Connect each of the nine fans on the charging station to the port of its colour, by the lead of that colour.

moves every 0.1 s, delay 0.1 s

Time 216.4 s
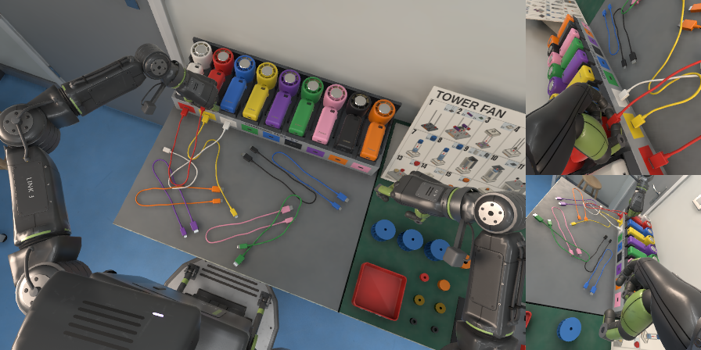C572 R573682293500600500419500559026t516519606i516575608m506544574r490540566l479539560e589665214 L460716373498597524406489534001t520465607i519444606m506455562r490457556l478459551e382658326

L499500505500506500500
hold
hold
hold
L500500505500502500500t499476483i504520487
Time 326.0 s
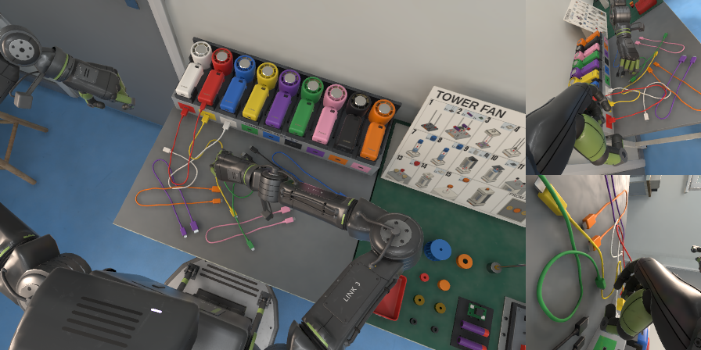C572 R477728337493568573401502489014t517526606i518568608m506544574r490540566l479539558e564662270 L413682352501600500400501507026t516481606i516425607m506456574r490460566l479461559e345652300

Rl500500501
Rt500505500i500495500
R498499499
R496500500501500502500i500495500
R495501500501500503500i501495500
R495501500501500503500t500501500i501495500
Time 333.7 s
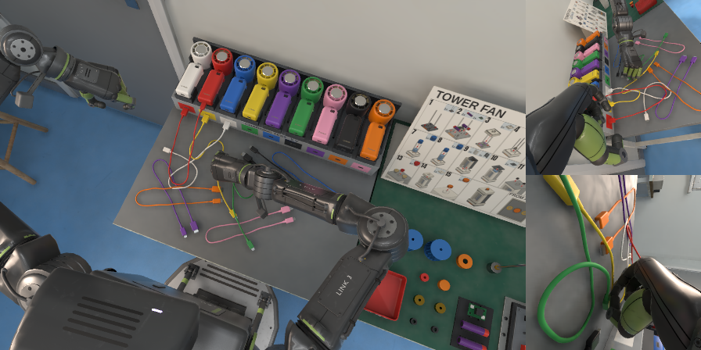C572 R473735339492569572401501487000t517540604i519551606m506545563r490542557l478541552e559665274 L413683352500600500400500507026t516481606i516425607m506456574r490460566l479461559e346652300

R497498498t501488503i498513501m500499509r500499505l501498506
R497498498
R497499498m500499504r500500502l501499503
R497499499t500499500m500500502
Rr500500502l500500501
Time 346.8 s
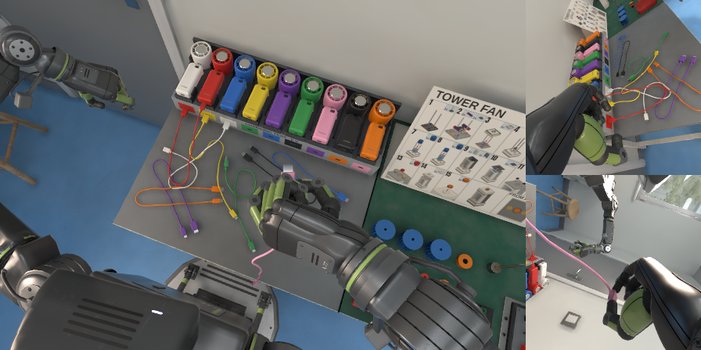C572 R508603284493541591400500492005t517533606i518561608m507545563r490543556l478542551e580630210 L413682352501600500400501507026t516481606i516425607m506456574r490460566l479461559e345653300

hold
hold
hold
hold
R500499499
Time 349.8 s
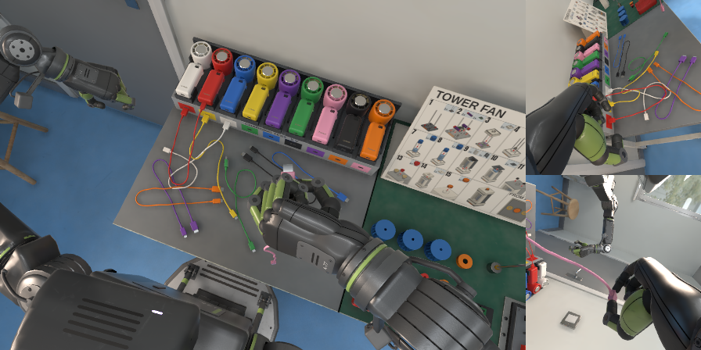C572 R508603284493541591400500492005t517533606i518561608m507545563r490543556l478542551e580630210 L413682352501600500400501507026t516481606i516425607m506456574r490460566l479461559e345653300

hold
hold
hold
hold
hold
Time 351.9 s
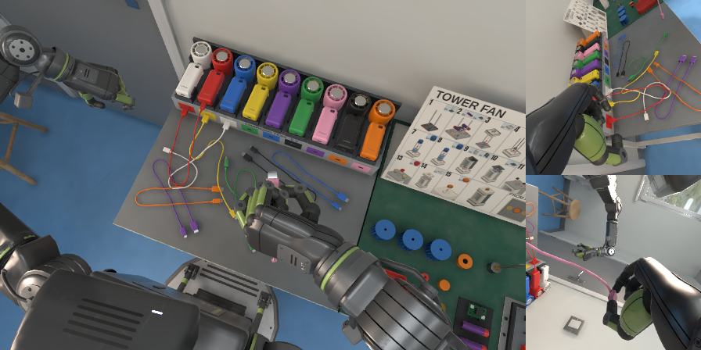C572 R503613284493541591400500492005t517533606i518561608m507545563r490543556l478542551e582634208 L413682352501600500400501507026t516481606i516425607m506456574r490460566l479461559e345652300

R526532498497504500500e508526481
R530531496496504500500e507528478
R530530492495503500500t500505498i501493496
R529530489495503499500
R528530488495503499500t500506498
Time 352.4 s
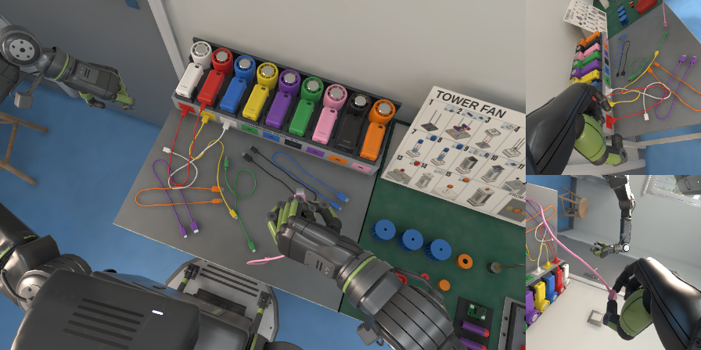C572 R518631281499547588400499499005t517533606i518560608m507545563r490543556l478542551e586650197 L413682352501600500400501507026t516481606i516425607m506456574r490460566l479461559e345652300

R529529487495503500500t501508497i502492495
R529529488495503500500t501507498i502493496
R529530490494503500500t501508497i502492496
R530531496494504500500t501509496i502490495
R531530502495504500500t501510495i501489494
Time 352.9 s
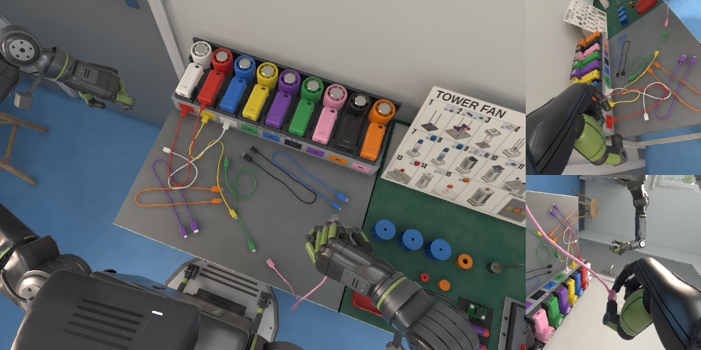C572 R534649275504555583400500505005t517533607i519560608m507545563r490543556l478542551e583666184 L413682352501600500400501507026t516481606i516425607m506456574r490460566l479461559e345652300

R530529507496504500500t501512494i501488493
R530529509496505500500t501511495i501489494e495511492
R529530511496506500500t501509496i502491495e496508494
R527530514496505500500t501511495i502489494e498504495
R523531519497505500500t501512494i502488493e500499500
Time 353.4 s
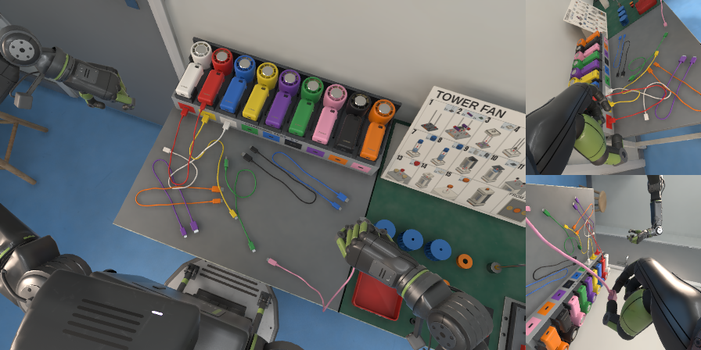C572 R550666280510562578401500513005t517533607i518560608m507545563r490543556l478542551e581671179 L413682352501600500400501507026t516481606i516425607m506456574r490460566l479461559e345652300

R518531523497505500500t502513493i503487492e503496505
R515530526498505500500e505492510
R514530528498505500500t501513493e505493512
R513530528498505500500t501513494e507491515
R513529527498505500500
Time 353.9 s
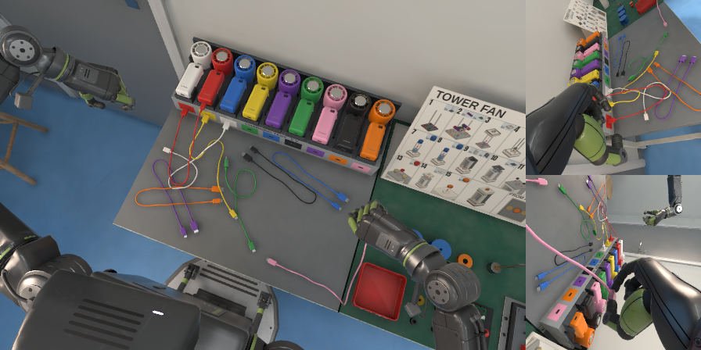C572 R560684294517566574403500522004t517533606i521560608m507545563r490543556l478542551e584667184 L413682352500600500400501507026t516481606i516425607m506456574r490460566l479461559e345652300

R512531527498505501500
R511532526499504501500
R508534523499503501500
R504536521499502502500
R501539518499502502500
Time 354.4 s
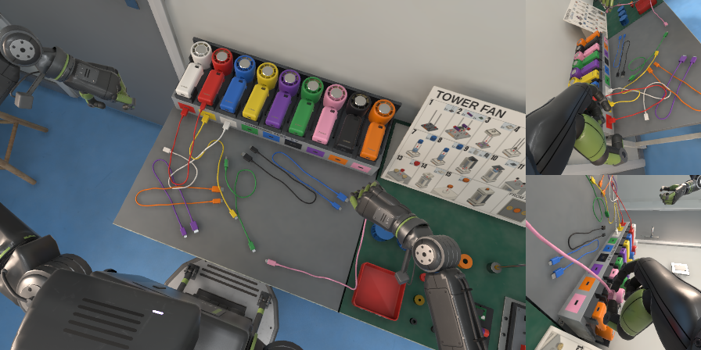C572 R566703308521569570404499529004t517533606i521560608m507545563r490543556l478542551e587663196 L413682352500600500400500507026t516481606i516425607m506456574r490460566l479461559e345652300

R499539515500501502500
R498540514500501502500
R498539514499501502500
R498532512499500502500
R499523509500500502500t503511495i500489493
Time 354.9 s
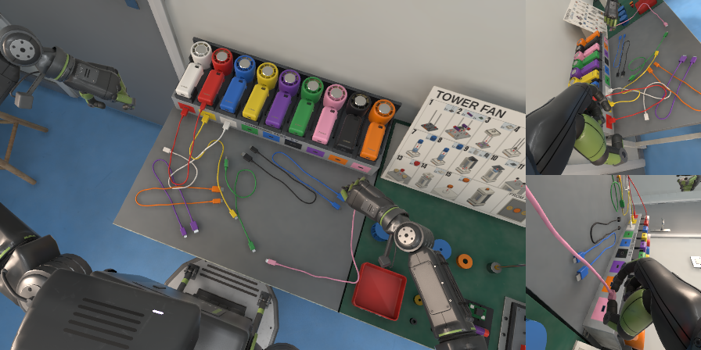C572 R566725317519571568405496531004t517533606i521560608m507545563r490543556l478542551e589665209 L413682352500600500400500507026t516481606i516425607m506456574r490460566l479461559e345652300

R499512504t503510496i499490494
Rt502505498i498494497m500501500
hold
hold
R500499499t500506497
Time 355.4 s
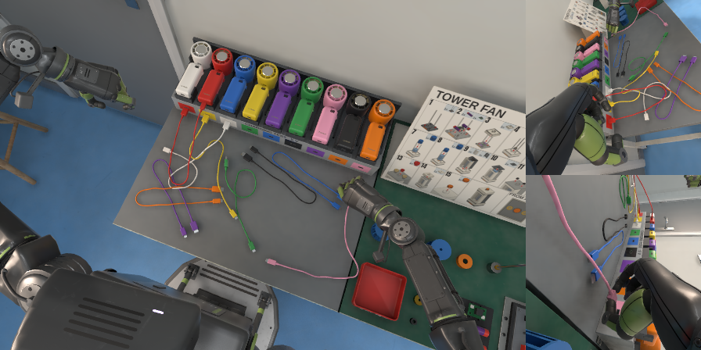C572 R565730318518571568405494531005t519532607i518560608m507545563r490543556l478542551e589667211 L413682352500600500400500507026t516481606i516425607m506456574r490460566l479461559e345652300

hold
R501498505499499500500t500508496i501493496e501496508
R504497515498498499500
R506497521497497498500
R506499521
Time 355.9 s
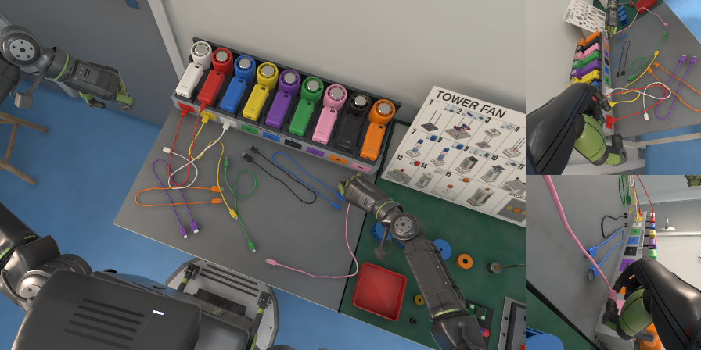C572 R566730323517572567404496529005t519532607i518560608m507546563r490543556l478542551e589666218 L413682352500600500400500507026t516481606i516425607m506456574r490460566l479461559e345652300

R505499515499499499500
R502498506
hold
hold
hold
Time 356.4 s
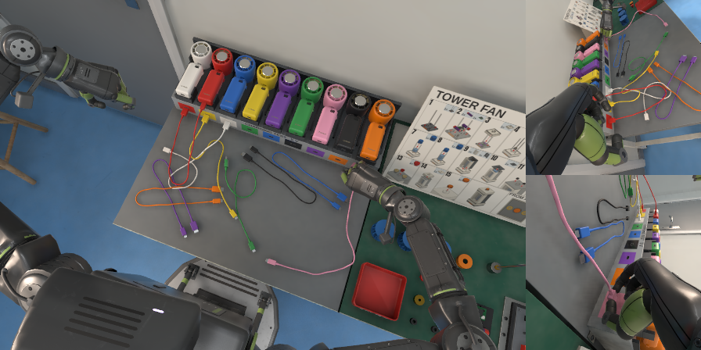C572 R568729328517573566404497528005t519532607i518560608m507546563r490543556l478542551e588666222 L413682352500600500400500507026t516481606i516425607m506456574r490460566l479461559e345652300

hold
hold
R500500500
hold
hold
hold
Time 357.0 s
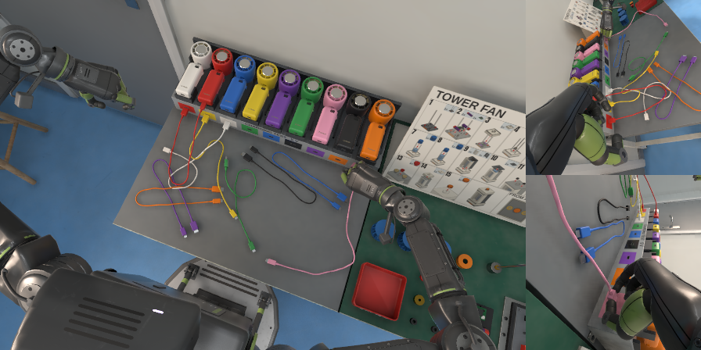C572 R568730328517573566404497528005t519532607i518560608m507546563r490543556l478542551e588666222 L413682352500600500400500507026t516481606i516425607m506456574r490460566l479461559e345652300

R500499499501500499500
hold
R500499499501500499500
R500499500
hold
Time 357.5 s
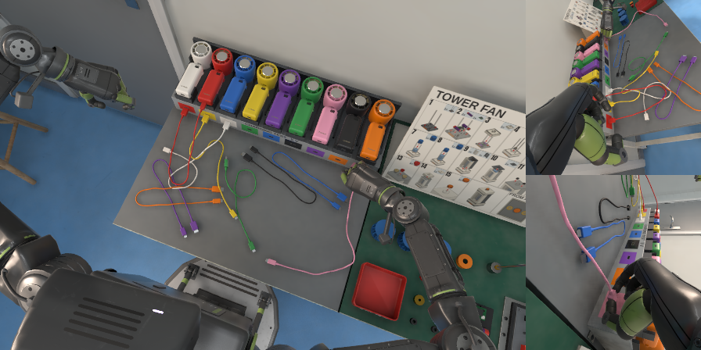C572 R568730329518572567404498528005t519532607i518560608m507546563r490543556l478542551e588666222 L413682352500600500400500507026t516481606i516425607m506456574r490460566l479461559e345652300

R501499501
R500500501
R499500501
R500499501501499504500t499510495i502490495e500511498 Le500500500
R501499501502499507500t499512494i502489494
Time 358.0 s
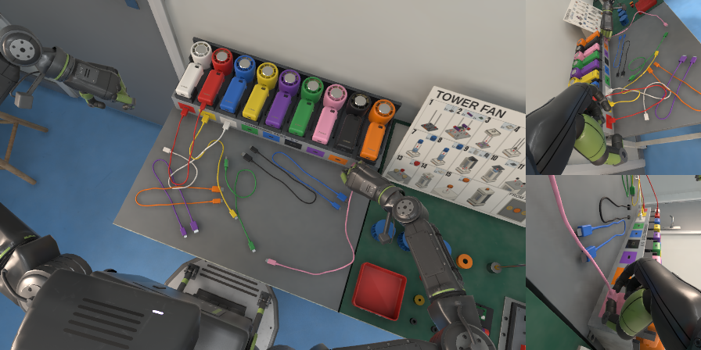C572 R568730329516572567404496527005t519532606i518560607m507546563r490543556l478542551e588668222 L413682352500600500400500507026t516481606i516425607m506456574r490460566l479461559e346652300

R502500500501500501500t500514493i503488493
R501499500499500494500t500516492i503486492
R499499501497500491500t501517491i503484491
R498499502496500492500t501518491i500484490
R498498502499500499500
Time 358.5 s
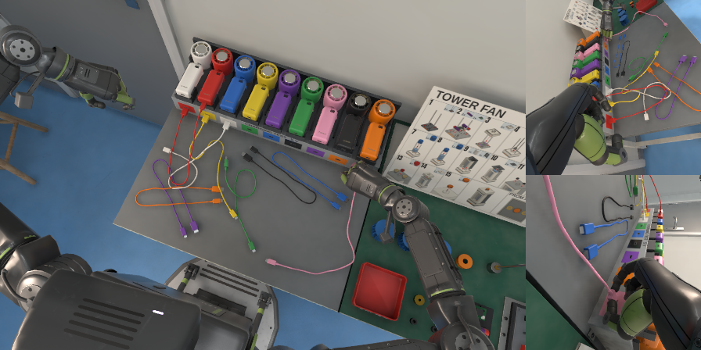C572 R569730329521573565404504527005t518533606i519560608m507546563r490543556l478542551e588666223 L413682352500600500400500507026t516481606i516425607m506456574r490460566l479461559e346652300

R500498502503500505500t502518490
R500500502503500507500
R500499502502500506500
R500499502501500501500
R499500502499500497500
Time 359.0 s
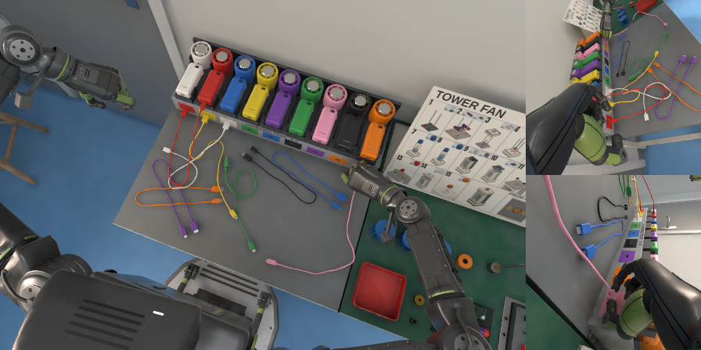C572 R569730329516572568404496527005t518533606i521560608m507546563r490543556l478542551e588669222 L413682352500600500400500507026t516481606i516425607m506456574r490460566l479461559e345652300

R499499502499500497500
hold
hold
R500499500501502507500
R501499498503503511500
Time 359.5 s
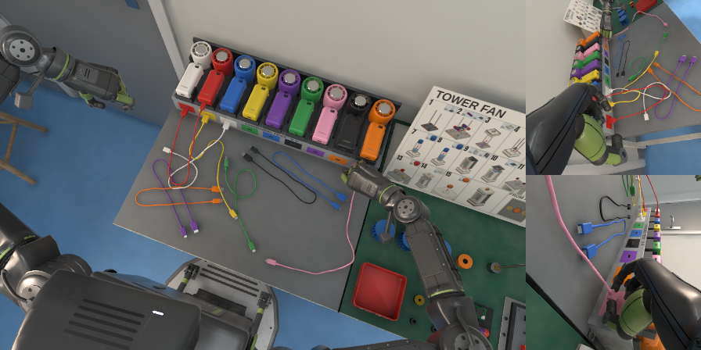C572 R569730329516572567404494529005t518533606i521560608m507546563r490543556l478542551e588670222 L413682352500600500400500507026t516481606i516425607m506456574r490460566l479461559e345652300

R501499498501502505500e500508495
R501499499498501496500t502516491i501485491
R500499500497500491500t502514493i500487493
R499498501497500491500t502512494i501489494
R500499501499501498500t501514493i503487493
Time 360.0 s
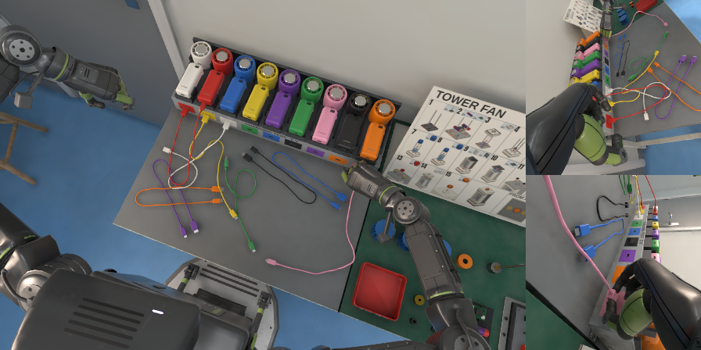C572 R569730329520573565405500530005t519533607i518560608m507546563r490543556l478542551e588669222 L413682352501600500400501507026t516481606i516425607m506456574r490460566l479461559e345652300

R501499501502501506500t500513493i502488493
R502500500504500509500t500514493
R502500500504500508500t500516492i502486492
R503499501501500502500t501517491i504484491e499507499
R502499501498500495500t501518490i504484490e500498502
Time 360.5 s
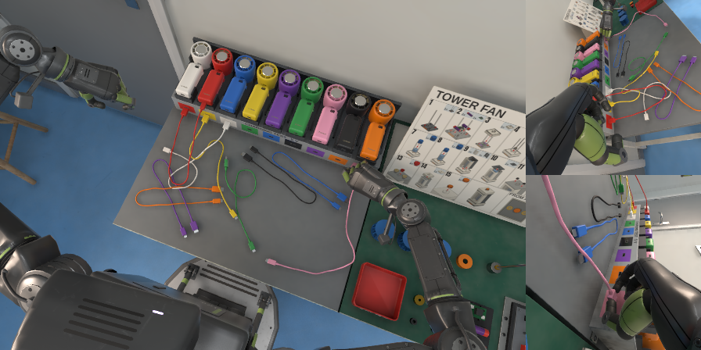C572 R569730329513572568405489530005t518533607i518560608m507546563r490543556l478542551e588673220 L413682352500600500400501507026t516481606i516425607m506456574r490460566l479461559e345652300

R502499501498500495500
R502500502499500497500
R502500502499500497500
R502500502499501496500
R502500503500501499500
